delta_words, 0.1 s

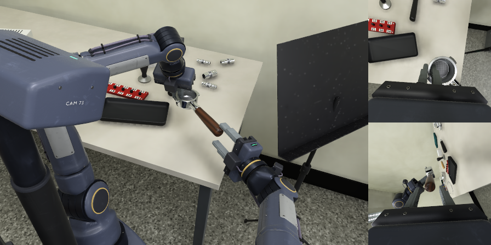R 123 575 603, -49 0 87, -23 97 -13, 50. L 4 572 780, 12 93 34, 95 -1 -31, 9. Base. Camera 761, 3 66 75, 100 -4 0

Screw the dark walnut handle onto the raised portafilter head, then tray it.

R right 17 up 22 near 36 tipaway 3 tipright 6 L left 1 up 1 near 1 tipaway 0 close 9 B500500500
